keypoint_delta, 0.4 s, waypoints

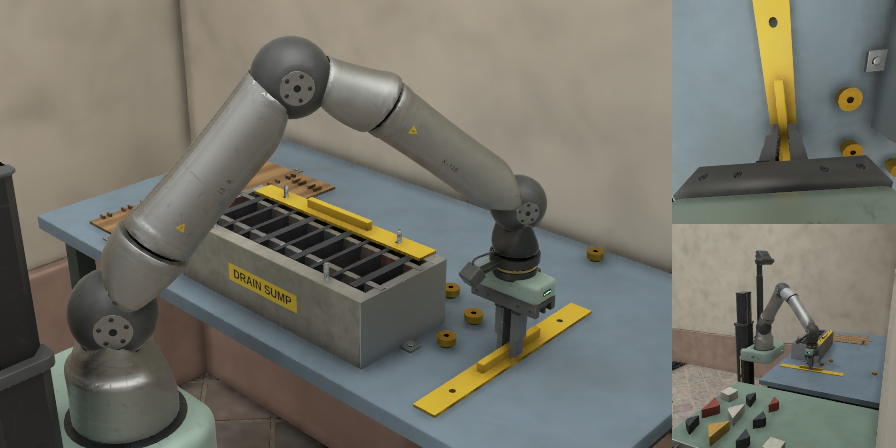R 237 763 1229, 0 100 0, -70 0 71, 11. Base. Camera 777, -1 42 91, 100 2 0

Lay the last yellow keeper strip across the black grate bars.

R497477501492500508507500492 B500500500
